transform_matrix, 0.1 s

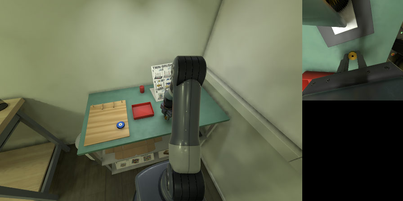R 470 -120 839, 0 1 -100, -95 -33 0, 26. Base. Head -16 46. Camera 19 131 1543, 67 -19 -72, -28 -96 0
matrix: 0.325 -0.946 -0.004 0.470 -0.946 -0.325 0.008 -0.120 -0.008 0.001 -1.000 0.839; gripper: 0.026
base: 0.000 0.000 0.000
head: -0.279 0.802

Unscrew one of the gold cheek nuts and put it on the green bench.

matrix: 0.325 -0.946 -0.004 0.470 -0.946 -0.325 0.008 -0.119 -0.009 0.002 -1.000 0.838; gripper: 0.041
head: -0.282 0.801
